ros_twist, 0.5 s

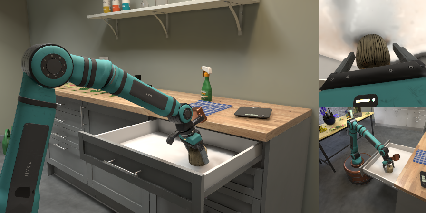R 655 478 34, 37 21 -91, -49 87 0, 110. Camera 543 -695 501, -4 98 -21, 100 4 -1

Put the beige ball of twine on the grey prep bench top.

twist: {linear: {x: 0.000, y: 0.000, z: -0.001}, angular: {x: 0.00, y: 0.00, z: 0.00}}
gripper: {position: 0.074}
